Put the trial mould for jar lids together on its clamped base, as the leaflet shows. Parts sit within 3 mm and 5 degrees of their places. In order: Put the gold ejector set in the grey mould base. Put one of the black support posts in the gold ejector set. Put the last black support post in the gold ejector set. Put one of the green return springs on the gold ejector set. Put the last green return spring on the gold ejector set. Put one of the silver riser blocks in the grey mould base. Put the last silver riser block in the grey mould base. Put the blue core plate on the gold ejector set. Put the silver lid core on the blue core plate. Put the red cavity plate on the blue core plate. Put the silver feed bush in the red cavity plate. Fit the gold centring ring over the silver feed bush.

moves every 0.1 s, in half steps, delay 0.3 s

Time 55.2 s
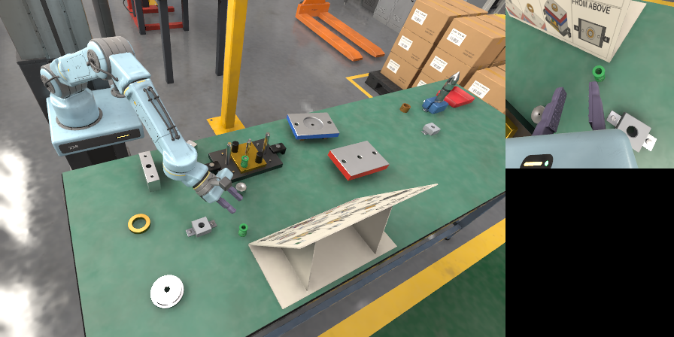C548 R505676362575557466459500409037e416610433

R510528490
R504510495
hold
hold
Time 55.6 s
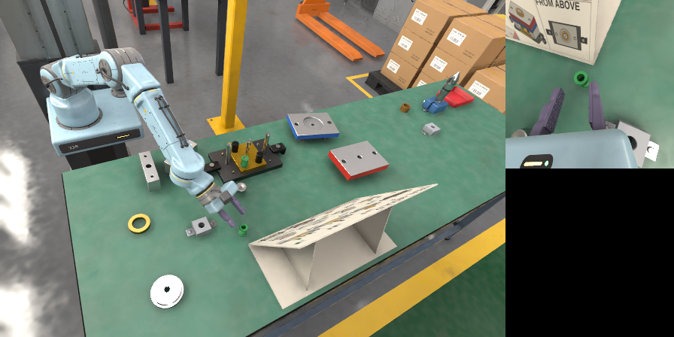C548 R506683356569558456447500415040e422616433

hold
R503502501
R506506499
R508508498
R505508497
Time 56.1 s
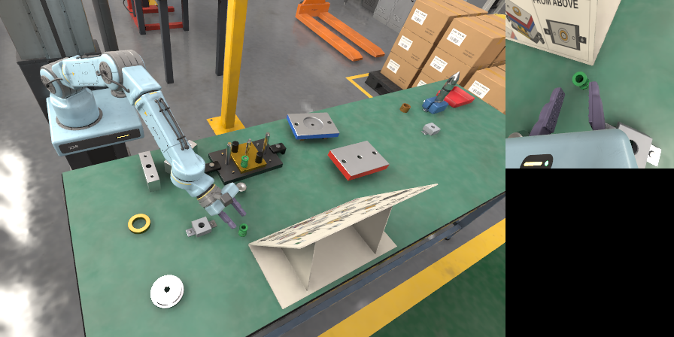C548 R506683355569558456447499415040e422618433

R505508497
R507508496
R508508498502500499500
R508506498
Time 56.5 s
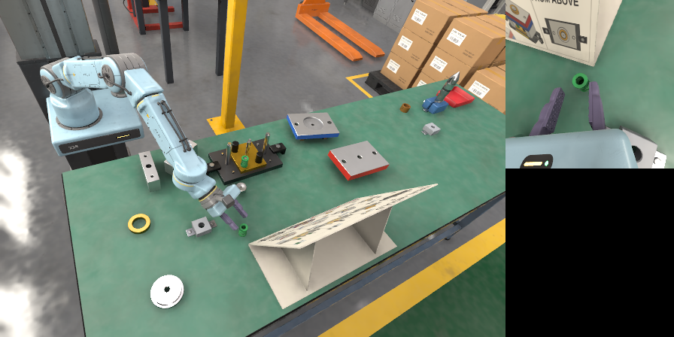C548 R508685355569558456447499415040e423620432

R505506497
R506508499
R508508498
R508508498
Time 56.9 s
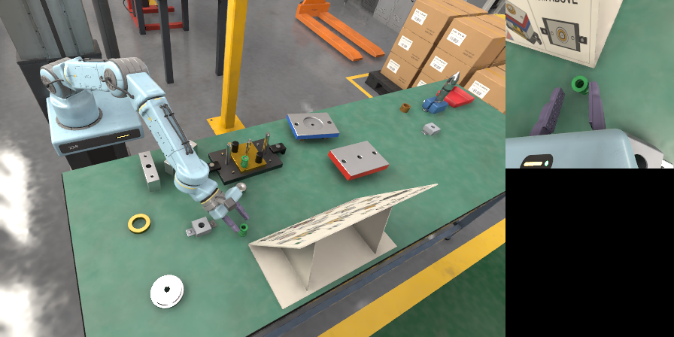C548 R509686354569558457447500415040e424622432

R507508496
R507508496500500500493
R508508498
R506508499
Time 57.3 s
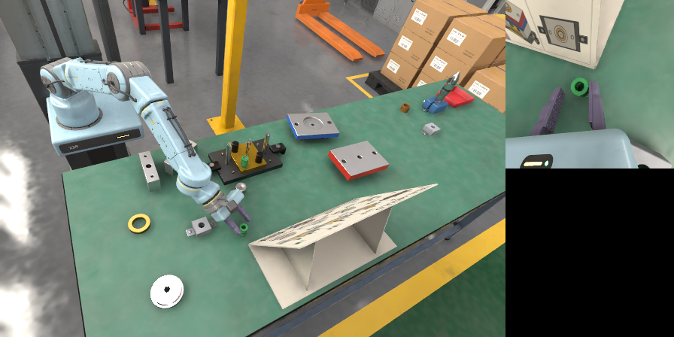C548 R511688354569558457447500415040e425625431

R503504498
R502502499
hold
R500500500500500500480
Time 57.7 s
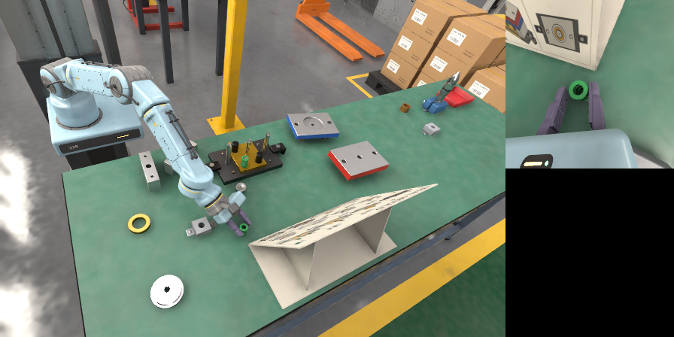C548 R512690353569558457447500415033e426627431

R500500500
hold
hold
hold
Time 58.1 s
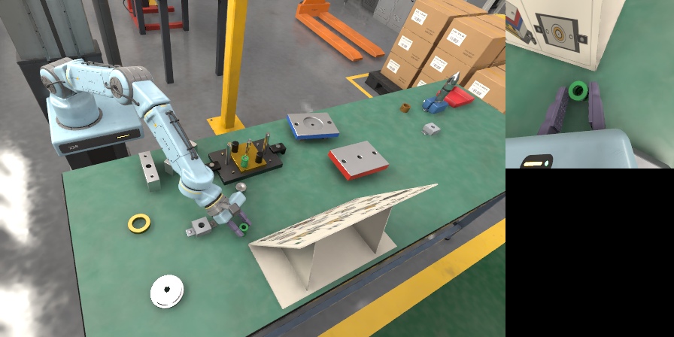C548 R512690353569558457447500415028e426628431

hold
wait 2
R500476504
R500452512
R500430537500502500500
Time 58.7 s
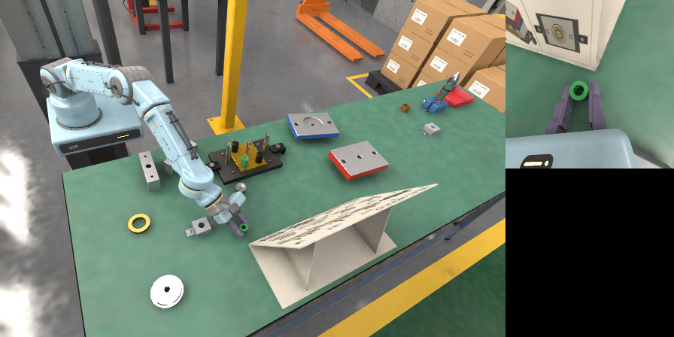C548 R512690353569558457447500415024e426628431

R503426561500504500500
R504424576500506500500
R503428581500506500500
R502436589500506500500
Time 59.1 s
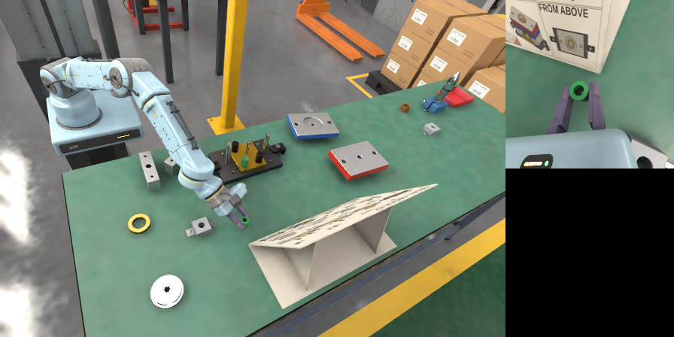C548 R512681357569558456447500415024e426621436

R502446596501506502500
R503462602499506503500
R503476605498506501500
R504486606500508500500
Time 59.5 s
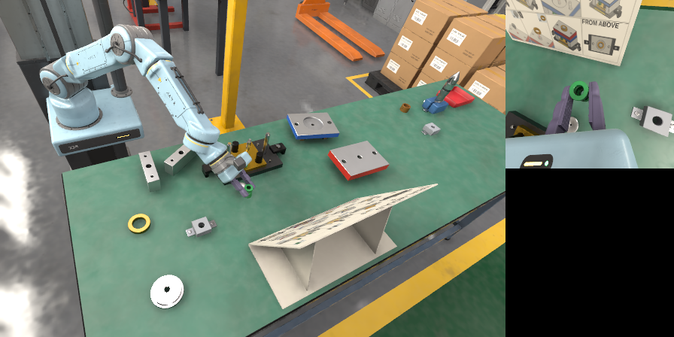C548 R513665374568557454443500418024e425607453

R503492609500508500500
R505500613498508501500
R504502611498508501500
R505504608498506501500
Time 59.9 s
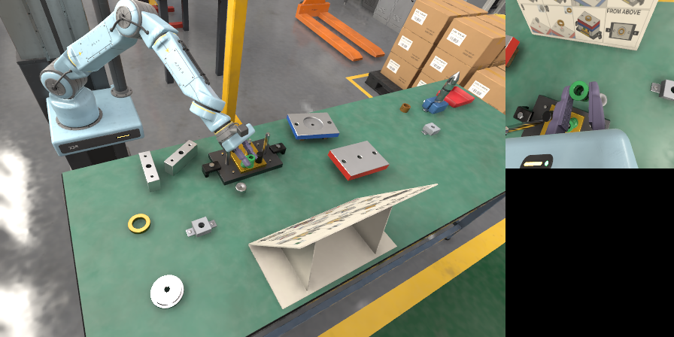C548 R513659396565558451440500420024e424599473

R504508606500506500500
R502522596500506500500
R504538579500506500500
R503548545
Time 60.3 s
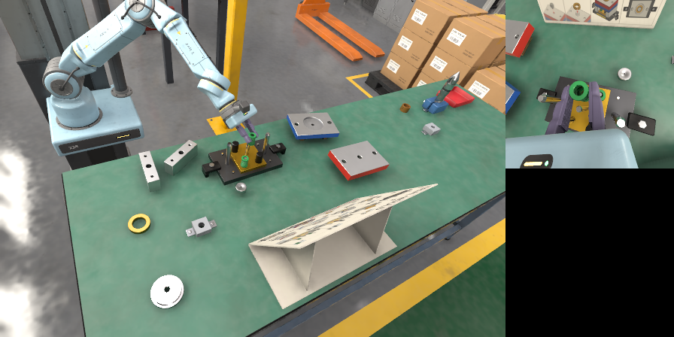C548 R514659421562558447436499423024e425601499

R501546513
R499528498
hold
hold
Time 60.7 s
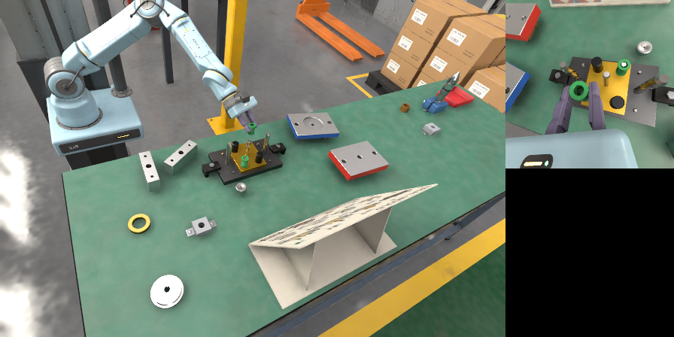C548 R515666437560557445433500426024e426608516

R500502500
hold
R499504498
R501508497
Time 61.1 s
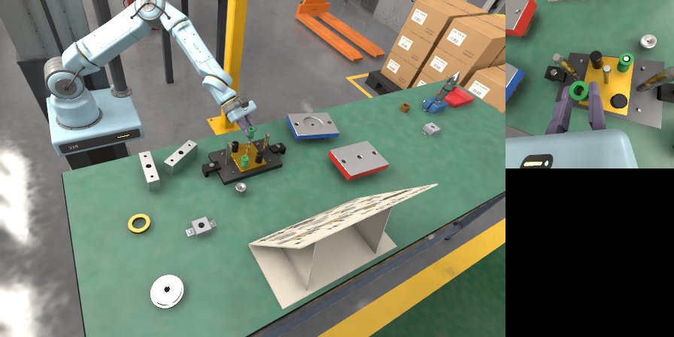C548 R515669437560558445433500426024e426608514

R501510497
R499510498
R499510498
R500510500
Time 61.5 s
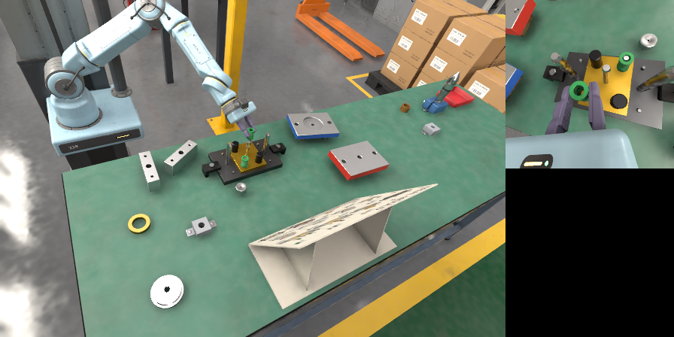C548 R515671437560558445433500426024e426608513

R501510502
R500510500
R499510498
R500512500
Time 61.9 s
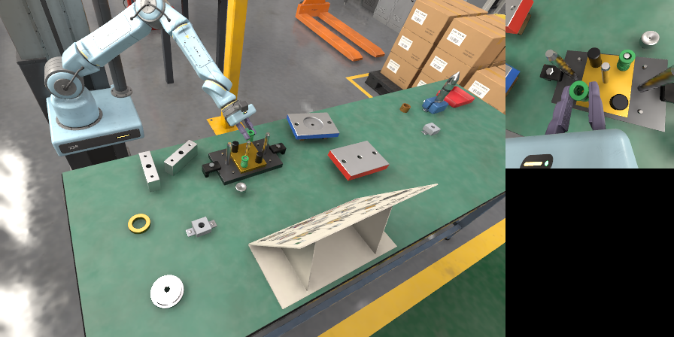C548 R515673436560558445433500426024e427607511

R500510500
R500510500
R498510501
R498512501
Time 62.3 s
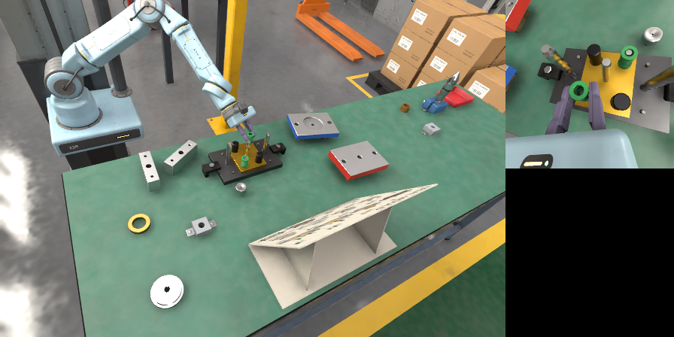C548 R515675436561558445433500426024e427606509

R499512498
R500510500
R500510500
R500510500
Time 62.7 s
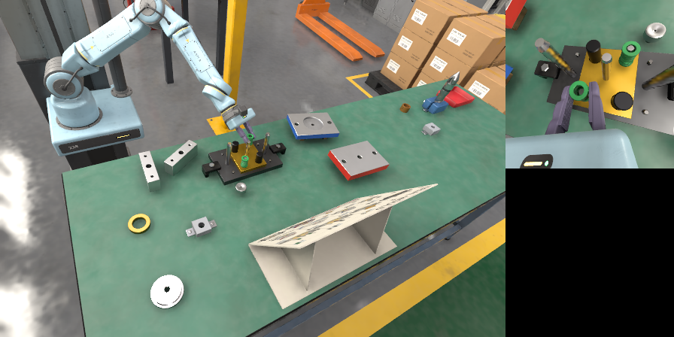C548 R515678437561557445433500426024e427606507

R499508498
R500508500
R500508500
R500506500
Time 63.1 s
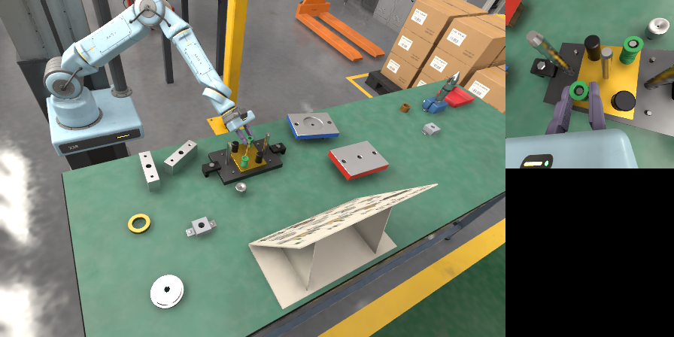C548 R515680436560558445433500426024e428606504

R497506499
R499508498
hold
R500510500
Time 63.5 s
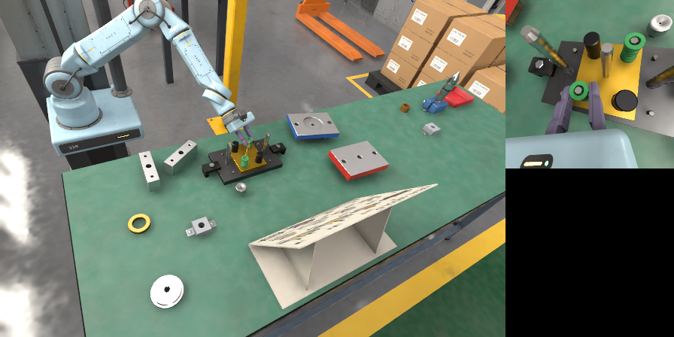C548 R515681436561557445433500426024e428605503

hold
R500500500500500500500
hold
hold
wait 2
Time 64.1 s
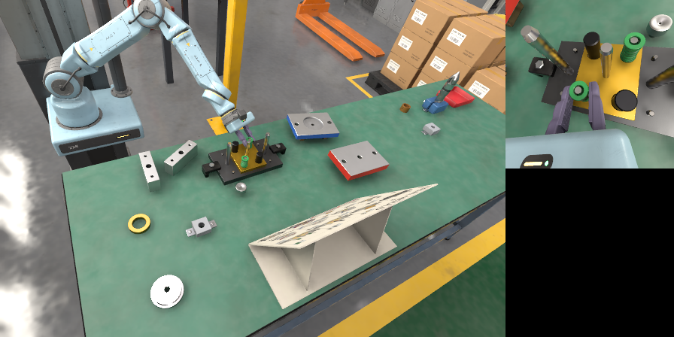C548 R515681436561557445433500426024e428605502

hold
R499500498498500501510
R499500498498500501507
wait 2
R498498504
R487484510
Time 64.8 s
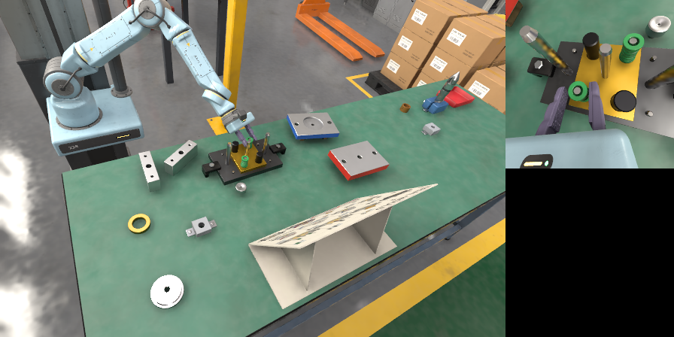C548 R515681436561557444433499426031e428605502

R477468516
R473452518
R478444517
R486446512
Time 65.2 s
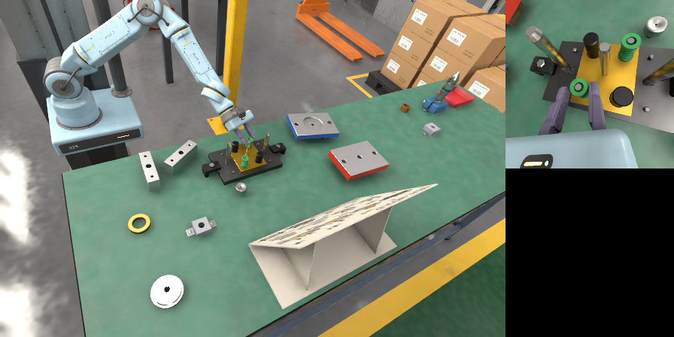C548 R513679438561557445433499426031e427604503

R496458505501500502500
R500478500
hold
hold
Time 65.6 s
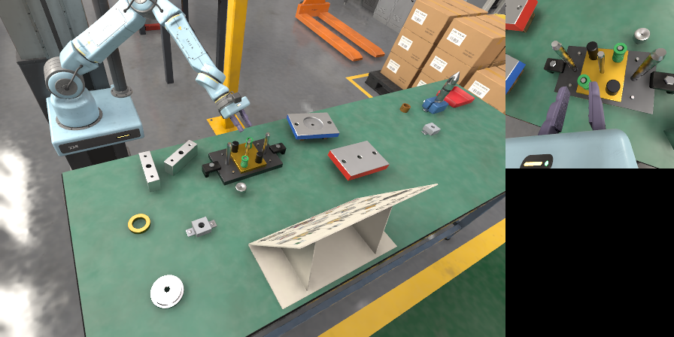C548 R509667441561557445433499426031e421601514

hold
hold
R502498499499500498500
R502498496499502498500
R500496493500504496500
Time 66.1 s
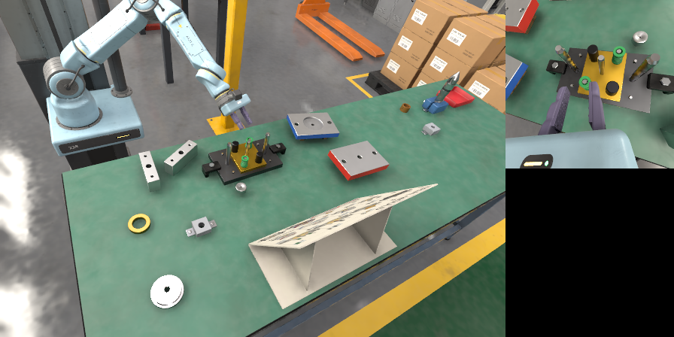C548 R509666441560558445433499426031e421604518

R504496491499504494500
R503492485498506492500
R503492482497508490500
R501490478497510488500
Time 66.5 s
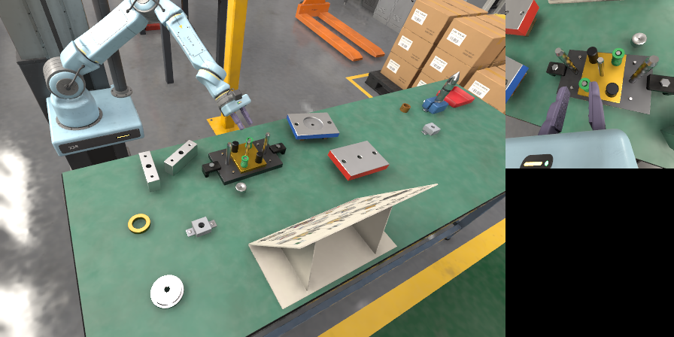C548 R509665440561556444432500427031e421604518

R499488475496512486500e497482467
R498486473496516486500e499486470
R495486471495518487500e499488470
R487484466495520487500e498486469
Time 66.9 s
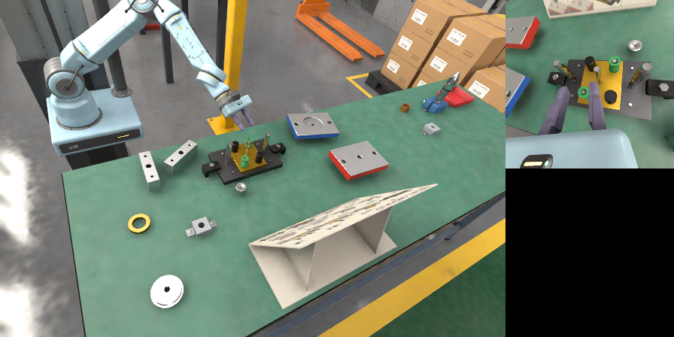C548 R510664436561551439428504431031e421602514

R482482464496522486500e497484467
R478482466496526486500e496484465
R473482465496530489500e493484465
R465484467497530490500e492484466
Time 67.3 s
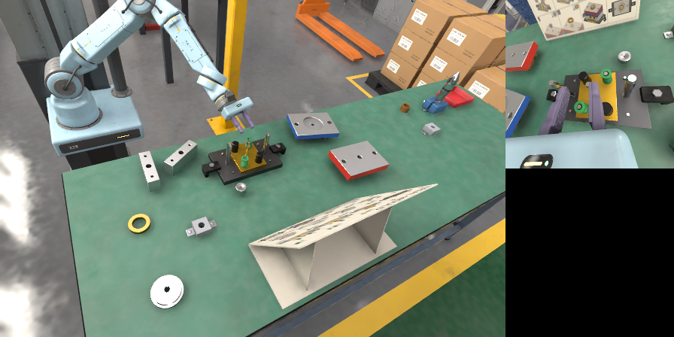C548 R508660429557542430420510441031e421598507

R459486468499532491500e492484466
R452486472501534495500e489482465
R448488477502536496500e489482465
R443488482503538498500e487484466
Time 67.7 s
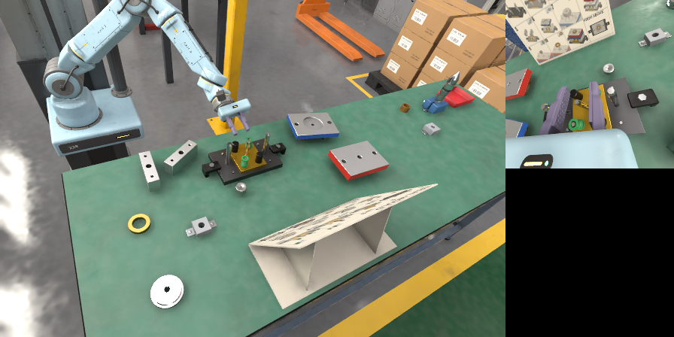C548 R502657422545536418411516458031e420595500

R443492489507538500500e486484467
R440494495508536502500e484484468
R439494503509536504500e483484471
R439496507512534505500e484484472
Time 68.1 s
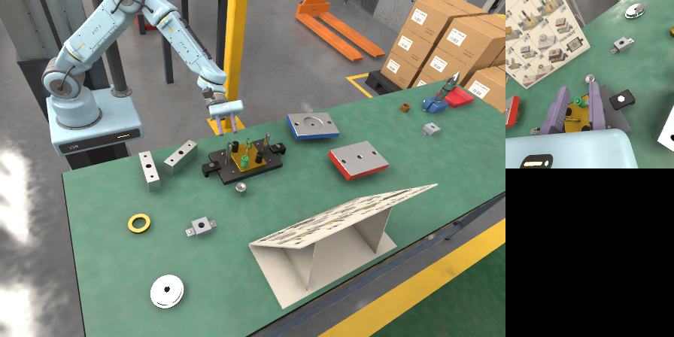C548 R491654417523536410403520484031e417591492

R442496512513532506500e483486475
R444496519513532506500e484486477
R450496522516528507500e485488478
R453494522516526507500e485488481
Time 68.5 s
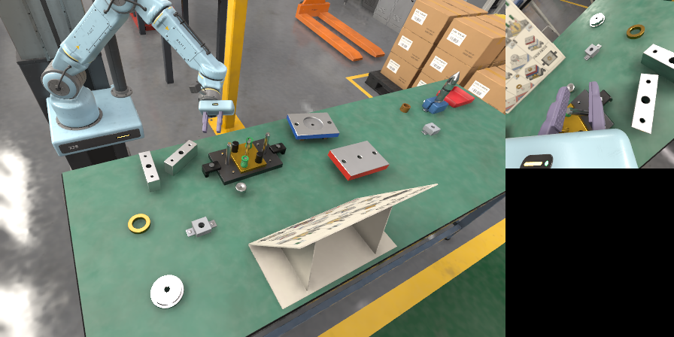C548 R478653417498543410402518511031e414587486

R457496525515524505500e487490485
R464496525513520506500e488492486
R467494523513518506500e489492488
R474496522512516505500e491494489
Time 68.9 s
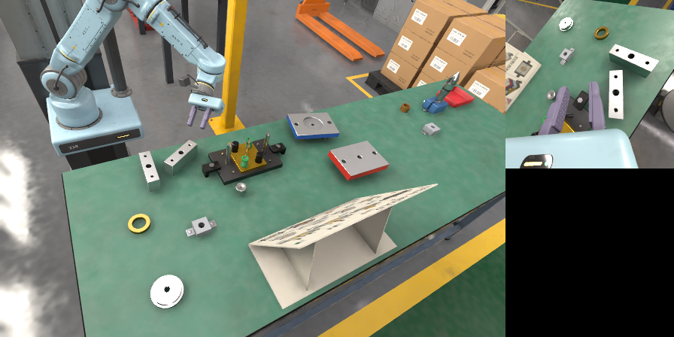C548 R466651421477552418406511533031e410584481

R479496519509512504500e492494491
R485496513506508503500e494496494
R490498510505506501500e496498498
R494498506503504501500e499500498
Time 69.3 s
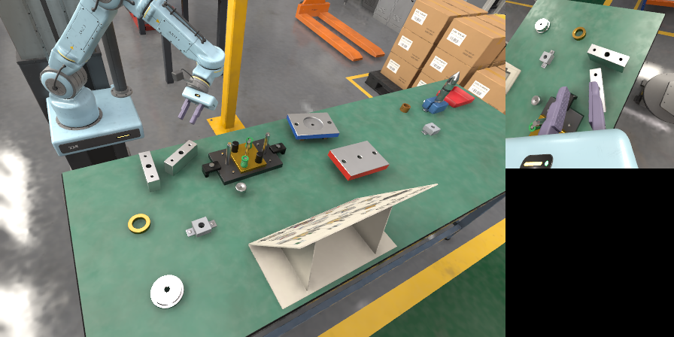C548 R459650427464558427412503547031e407582478

hold
R500500500
hold
hold
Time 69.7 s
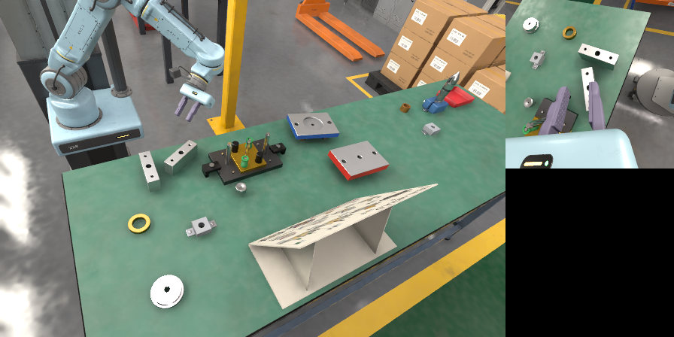C548 R457650429460560431414500551031e406582477

R500522500500500500506
R500546500500500500519
R500572500
R499588498
R497594495
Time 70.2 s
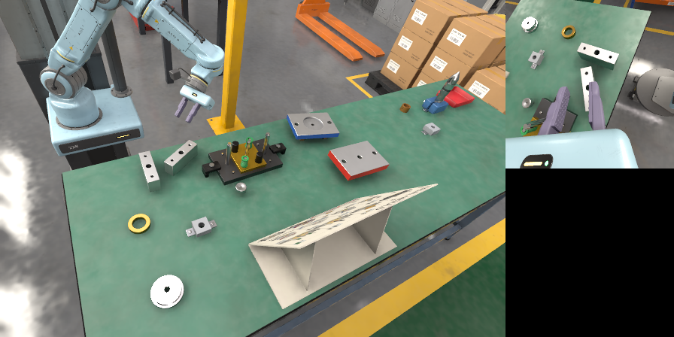C548 R457653429459560431414500551034e407582477

R495584491
R492566491
R493548488
R496522493
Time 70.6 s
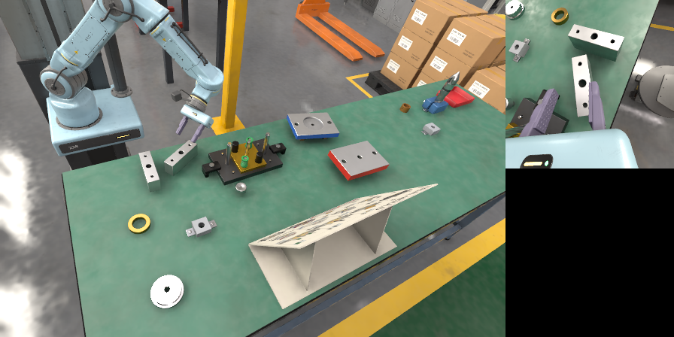C548 R456671428459560431414500551050e414588475

hold
hold
hold
R499500498
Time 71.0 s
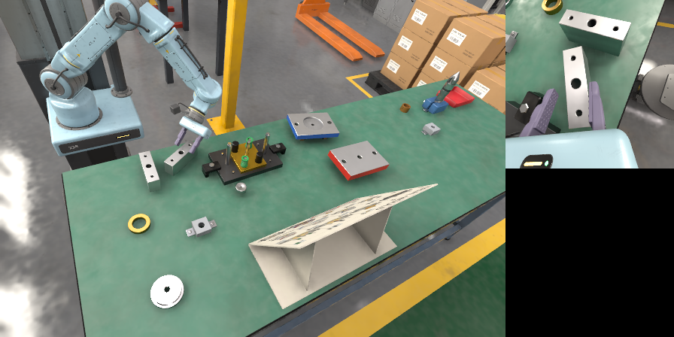C548 R455680426459560431414500551050e418592473

R500502496
R500504493
R499506491501498502500
R499506491
R498508492
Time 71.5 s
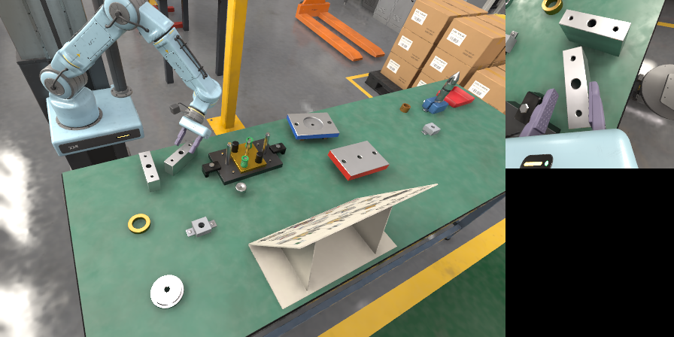C548 R455680426459560431414500551050e418592472

R498508492
R496508493
R497508495
R497508495
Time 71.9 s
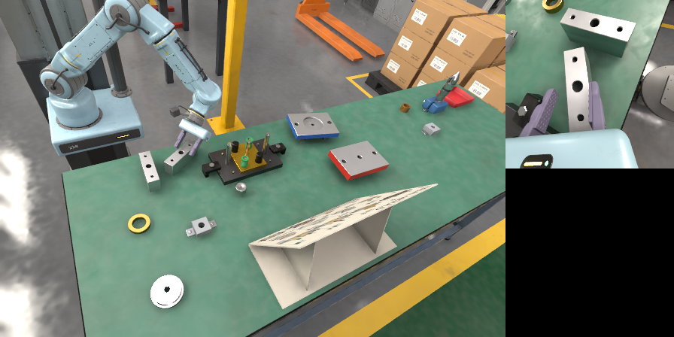C548 R455681424460560431414499550050e419593471

R497508495
R497508495
R499508494
R499508494
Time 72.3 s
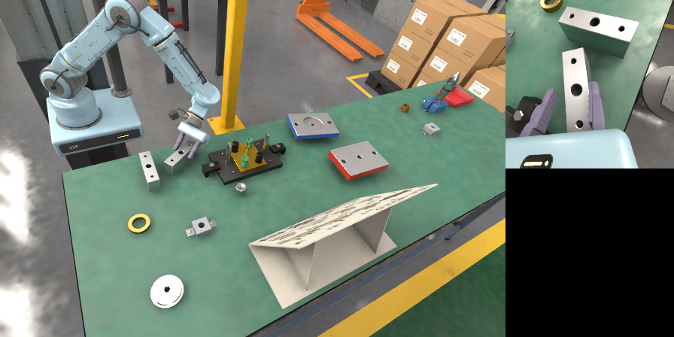C548 R454683423460560431413499550050e419594471

R497508495500500500494
R497508495
R496508493
hold
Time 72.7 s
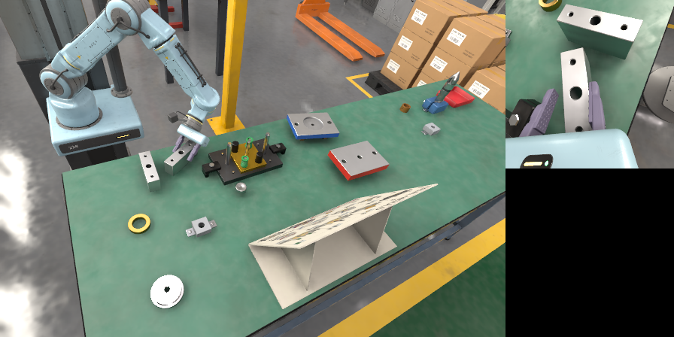C548 R454685422460560431414499550050e420595470

R499502498500500500480
R499502498
hold
hold
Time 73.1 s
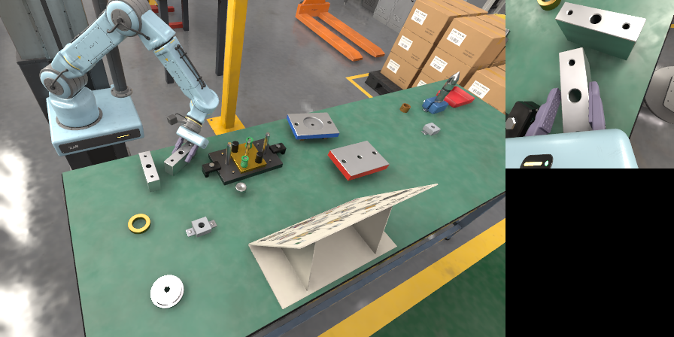C548 R453686421460560431413499550044e420595469

hold
hold
R503478498
R512452497500496500500
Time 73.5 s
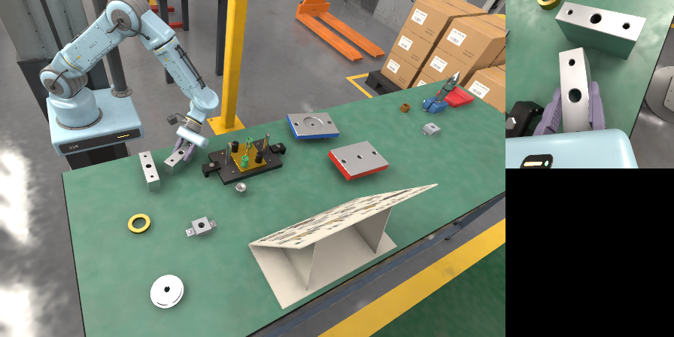C548 R453686421460561431413500550036e420595469

R536428498499490498500
R560418500499482498500
R576414500499480498500
R578414499499478498500
